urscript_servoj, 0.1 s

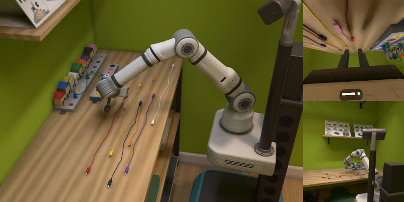R joints -26 37 86 -48 87 -48, 606 85 67, 3 -81 -59, 100 2 2, 25. Torso joints 356. Base. Camera 44 1519 1080, 23 -79 -57, -96 -27 -1
servoj([-0.4556, 0.6505, 1.5069, -0.8313, 1.5210, -0.8336])
rq_move(197)
set_torso([0.356])
set_base([0.000, 0.000, 0.0000])

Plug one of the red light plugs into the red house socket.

servoj([-0.4538, 0.6754, 1.5347, -0.8511, 1.4952, -0.8234])
set_base([0.000, 0.000, -0.0001])
